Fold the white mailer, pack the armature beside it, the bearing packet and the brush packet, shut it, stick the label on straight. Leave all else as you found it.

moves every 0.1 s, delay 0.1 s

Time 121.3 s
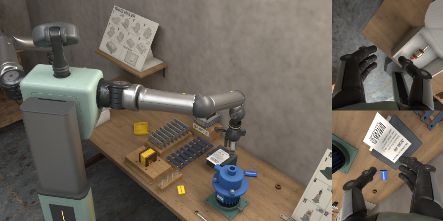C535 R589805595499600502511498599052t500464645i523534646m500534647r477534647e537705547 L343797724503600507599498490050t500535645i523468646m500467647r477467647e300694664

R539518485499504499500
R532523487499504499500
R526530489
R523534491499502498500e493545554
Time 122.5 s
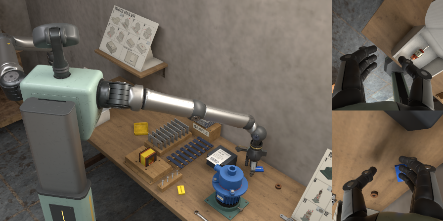C535 R614830587500600500517500598052t500464645i523534646m500534647r477534647e535735582 L342797724503600507599498490050t500535645i523468646m500467647r477467647e299694664

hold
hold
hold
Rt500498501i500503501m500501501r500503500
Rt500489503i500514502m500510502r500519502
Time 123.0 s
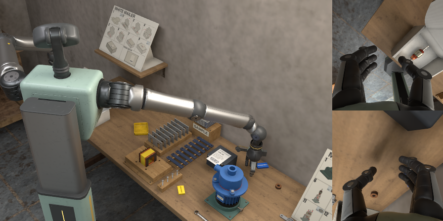C535 R614830587500600500517500598052t500464645i523534646m500534647r477534647e535735582 L342797724503600507599498490050t500535645i523468646m500467647r477467647e299694664

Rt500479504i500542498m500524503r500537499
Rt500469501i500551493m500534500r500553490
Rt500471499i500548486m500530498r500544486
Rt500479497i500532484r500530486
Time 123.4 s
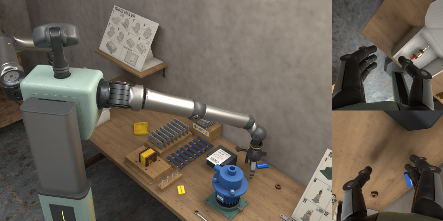C535 R614830587500600500517500598090t500448648i523568647m500555650r477567647e535735582 L342797724503600507599498490050t500535645i523468646m500467647r477467647e299694664

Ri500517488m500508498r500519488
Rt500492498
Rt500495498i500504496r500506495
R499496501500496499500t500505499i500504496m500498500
